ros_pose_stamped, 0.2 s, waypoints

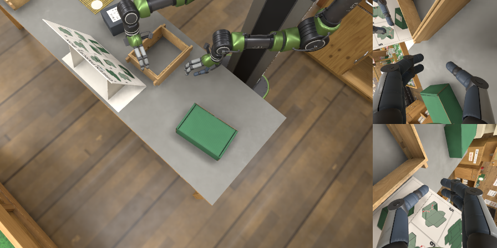R 532 -315 140, 38 67 -64, 24 60 77, 24, tips 0 -21 146, 12 20 147, -12 20 147. L 407 -129 118, 53 -46 -72, -54 47 -70, 44, tips 0 31 145, 12 -30 147, -12 -30 147. Base. Camera 895 160 1167, -25 -14 -96, -62 78 5
right_pose: {position: {x: 0.5323, y: -0.3146, z: 0.1399}, orientation: {x: 0.192, y: 0.884, z: 0.406, w: 0.126}}
right_gripper: {position: 0.0237}
right_thumb: {thumb_x: 0.0000, thumb_y: -0.0210, thumb_z: 0.1457}
right_index: {index_x: 0.0115, index_y: 0.0198, index_z: 0.1466}
right_middle: {middle_x: -0.0115, middle_y: 0.0199, middle_z: 0.1466}
left_pose: {position: {x: 0.4069, y: -0.1294, z: 0.1176}, orientation: {x: -0.386, y: 0.842, z: -0.342, w: 0.156}}
left_gripper: {position: 0.0441}
left_thumb: {thumb_x: 0.0000, thumb_y: 0.0313, thumb_z: 0.1452}
left_index: {index_x: 0.0115, index_y: -0.0301, index_z: 0.1470}
left_middle: {middle_x: -0.0115, middle_y: -0.0296, middle_z: 0.1467}
base: {forward: 0.0000, left: 0.0000, turn_left: 0.000}

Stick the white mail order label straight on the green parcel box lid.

right_pose: {position: {x: 0.5330, y: -0.3143, z: 0.1396}, orientation: {x: 0.192, y: 0.885, z: 0.406, w: 0.126}}
right_gripper: {position: 0.0239}
right_thumb: {thumb_x: 0.0000, thumb_y: -0.0209, thumb_z: 0.1457}
right_index: {index_x: 0.0115, index_y: 0.0199, index_z: 0.1469}
right_middle: {middle_x: -0.0115, middle_y: 0.0199, middle_z: 0.1470}
left_pose: {position: {x: 0.4074, y: -0.1295, z: 0.1174}, orientation: {x: -0.386, y: 0.843, z: -0.342, w: 0.156}}
left_gripper: {position: 0.0440}
left_thumb: {thumb_x: 0.0000, thumb_y: 0.0312, thumb_z: 0.1450}
left_index: {index_x: 0.0115, index_y: -0.0303, index_z: 0.1469}
left_middle: {middle_x: -0.0115, middle_y: -0.0297, middle_z: 0.1467}
base: {forward: -0.0017, left: 0.0031, turn_left: -0.034}
